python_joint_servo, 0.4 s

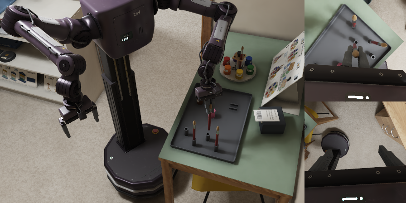R joints -10 132 8 106 -71 37 119, 425 -421 429, 0 0 -100, 0 -100 0, 110. L joints 71 42 -80 101 -73 -24 121, 527 134 213, 29 -11 -95, -35 -94 0, 12. Torso joints 914. Base. Camera 1310 -625 1447, -59 35 -73, 57 82 -8
right.servo_j([-0.182, 2.299, 0.135, 1.842, -1.243, 0.654, 2.074])
right.gripper.move(0.110)
left.servo_j([1.244, 0.741, -1.405, 1.754, -1.277, -0.422, 2.110])
left.gripper.move(0.012)
torso.move(0.914)
base.move(0.000, 0.000, 0.000)

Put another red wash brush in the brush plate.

right.servo_j([-0.182, 2.298, 0.134, 1.843, -1.243, 0.652, 2.075])
left.servo_j([1.361, 1.009, -1.420, 1.957, -1.308, -0.285, 2.087])
left.gripper.move(0.009)
